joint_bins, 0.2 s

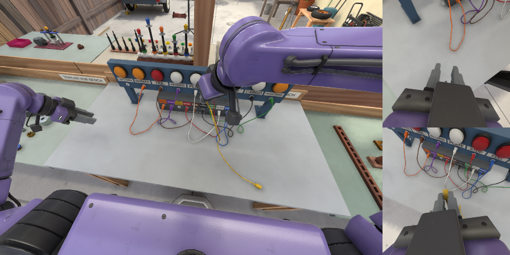R joints 147 31 70 118 -45 -72 72, 422 -2 344, 44 25 -87, 50 -87 0, 12. L joints 150 117 53 109 -47 -115 -5, 409 489 183, 35 -35 -87, -71 -71 0, 29. Torso joints 740. Base. Head 7 56. Camera 120 9 624, 55 7 -83, 12 -99 0

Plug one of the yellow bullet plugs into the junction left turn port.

136 104 124 108 140 118 157 0 128 128 128 128 128 128 128 79 128 128 128 128 128 128
